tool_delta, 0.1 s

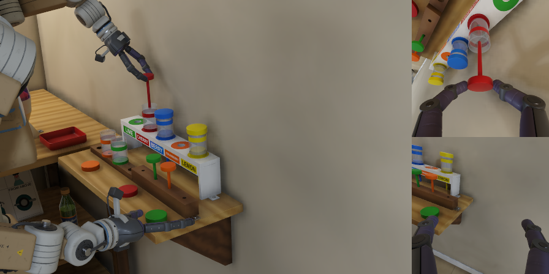R -121 628 1146, 63 21 75, 78 -16 -61, 126, tips 0 -74 146, 0 74 147. L -195 467 1715, 63 77 -12, 19 0 98, 34, tips 0 26 146, 0 -25 146. Base. Camera 741, -2 36 93, 100 4 0

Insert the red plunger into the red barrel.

R500500500 L522501526499500500485t500490497i500515495 B500500500
